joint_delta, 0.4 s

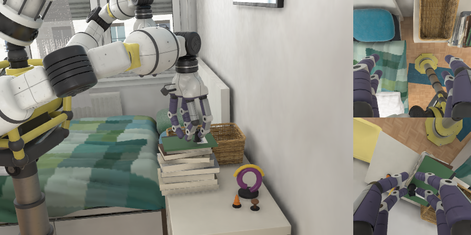R joints 114 1 -100 69 -65 90 105, 712 88 261, 1 0 -100, -78 63 -1, 18, tips 29 -23 234, 29 21 233, -29 26 235, -29 -28 235. L joints 4 120 29 119 -47 101 -31, 402 517 430, 0 0 -100, 33 -94 0, 202, tips 29 117 235, 29 -117 234, -29 -117 234, -29 117 234. Torso joints 541. Camera 1059 -1249 763, -27 91 -30, 96 27 -6

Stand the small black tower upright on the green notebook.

R499457506495507490546501t500500500i500500500m500494499r500506499 L500499500500500499500500
